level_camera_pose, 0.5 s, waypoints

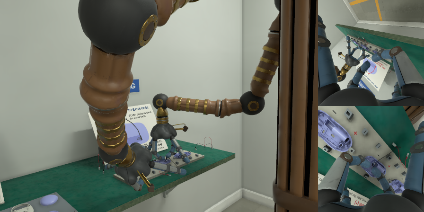R 15 419 1185, 4 100 -3, -74 0 -67, 12, tips 0 -15 163, 145 0 159, 0 16 163, -143 0 160. L -66 354 885, 23 55 80, -15 84 -53, 12, tips 0 16 163, 146 0 158, 0 -16 163, -146 0 158. Base. Camera 1302, -1 13 99, 100 4 0
R504605546504600497426500433012t500500500i500500500m500500500r500500500 L483589471523555580485584447012t500500500i500500500m500500500r500500500 B500500500

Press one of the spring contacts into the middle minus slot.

R505605545500600500426500433012i502500498r496500496
